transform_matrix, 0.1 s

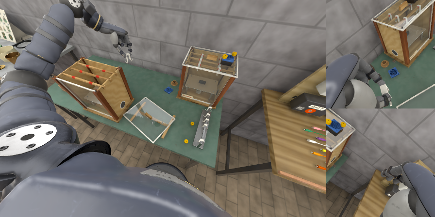R 496 -355 1274, 0 0 -100, 100 0 0, 96, tips 15 -12 123, 21 106 124, 4 106 125, -13 107 122, -28 104 102. L 532 372 1128, -14 -28 -95, -89 45 0, 5, tips 15 -33 124, 16 -61 125, 6 -45 62, -10 -43 56, -22 -42 50. Base. Head 21 56. Camera 116 25 1418, 52 20 -83, 36 -93 0
right matrix: 0.000 1.000 0.000 0.496 1.000 0.000 0.001 -0.355 0.001 0.000 -1.000 1.274; gripper: 0.096; thumb: 0.015 -0.012 0.123; index: 0.021 0.106 0.124; middle: 0.004 0.106 0.125; ring: -0.013 0.107 0.122; little: -0.028 0.104 0.102
left matrix: -0.427 -0.894 -0.139 0.532 -0.847 0.449 -0.284 0.372 0.316 -0.003 -0.949 1.128; gripper: 0.005; thumb: 0.015 -0.033 0.124; index: 0.016 -0.061 0.125; middle: 0.006 -0.045 0.062; ring: -0.010 -0.043 0.056; little: -0.022 -0.042 0.050
base: 0.000 0.000 0.000
head: 0.365 0.984

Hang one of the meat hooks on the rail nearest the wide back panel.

left matrix: -0.344 -0.932 -0.112 0.536 -0.884 0.362 -0.295 0.427 0.315 -0.002 -0.949 1.124; gripper: 0.000; thumb: 0.016 -0.043 0.120; index: 0.018 -0.050 0.122; ring: -0.011 -0.043 0.055
head: 0.363 0.984
